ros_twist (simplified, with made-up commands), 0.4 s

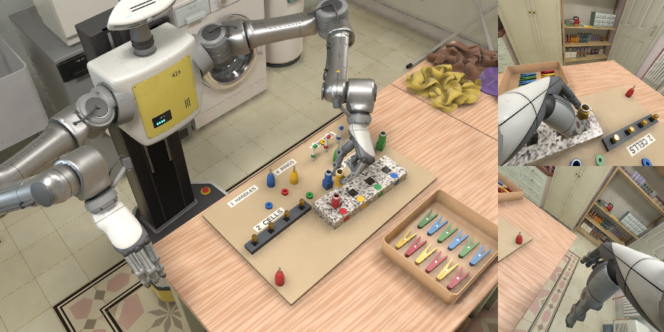R 566 -404 250, 0 0 -100, 100 -8 0, 104, tips 9 -10 133, 25 112 135, 7 113 135, -11 113 131. L 685 143 141, -20 -58 -79, -98 19 11, 6, tips 16 -35 134, 17 -67 135, 7 -49 68, -11 -47 60. Base. Camera 1128 -572 1076, -51 45 -73, 70 71 -6

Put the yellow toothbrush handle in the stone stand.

right_twist: {linear: {x: 0.001, y: 0.001, z: 0.000}, angular: {x: 0.00, y: 0.00, z: 0.00}}
right_gripper: {position: 0.104}
right_thumb: {thumb_x: 0.000, thumb_y: 0.000, thumb_z: 0.000}
right_index: {index_x: 0.000, index_y: 0.000, index_z: 0.000}
right_middle: {middle_x: 0.000, middle_y: 0.000, middle_z: 0.000}
right_ring: {ring_x: 0.000, ring_y: 0.000, ring_z: 0.000}
left_twist: {linear: {x: 0.056, y: 0.096, z: -0.074}, angular: {x: -0.55, y: 0.02, z: -0.89}}
left_gripper: {position: 0.000}
left_thumb: {thumb_x: 0.003, thumb_y: -0.002, thumb_z: -0.002}
left_index: {index_x: 0.000, index_y: 0.000, index_z: 0.000}
left_middle: {middle_x: 0.000, middle_y: 0.000, middle_z: 0.000}
left_ring: {ring_x: 0.000, ring_y: 0.000, ring_z: 0.000}
cmd_vel: {linear: {x: 0.000, y: 0.000}, angular: {z: 0.000}}
